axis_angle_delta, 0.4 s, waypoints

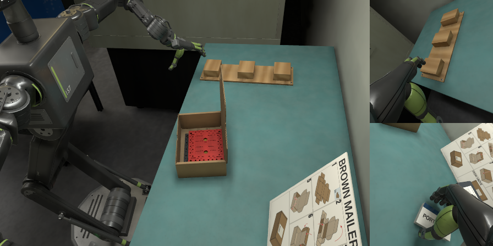R 429 -511 885, 0 -1 -100, 81 58 -1, 73, tips 15 3 125, 21 90 125, 4 91 125, -12 91 122, -27 91 109. L 413 362 960, 0 0 -100, -79 -61 1, 96, tips 15 36 106, 21 -130 107, 4 -130 108, -12 -131 105, -30 -124 85. Base. Camera 614 -738 1690, -16 70 -69, 99 12 -11

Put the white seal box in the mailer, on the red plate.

right position: 0.6 -0.9 -2.3; rotation: 0.59 0.47 -0.65 0.8; gripper: 7.3; thumb: 0.0 -0.1 -0.1; index: 0.0 0.0 0.0; middle: 0.0 0.0 0.0; ring: 0.0 0.0 0.0; little: 0.0 0.2 0.0
left position: -0.1 0.0 0.0; rotation: -0.82 -0.57 0.06 0.1; thumb: 0.0 0.0 -0.1; index: 0.0 0.0 0.0; middle: 0.0 0.0 0.0; ring: 0.0 0.0 0.0; little: 0.0 -0.1 -0.1
base: 0.0 0.0 0.0
